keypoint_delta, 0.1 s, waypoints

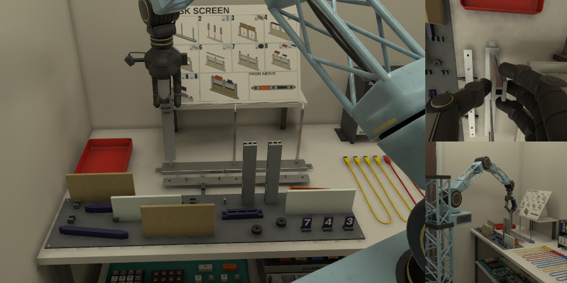R -138 524 1090, -1 100 8, -3 -8 100, 17, tips 0 -18 177, 30 12 177, 0 22 179, -30 10 176. Base. Camera 761, -1 52 86, 100 1 0

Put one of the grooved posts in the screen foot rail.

R499532500502499515502501485t500506498i500501500m500487496r500500500 B500500500
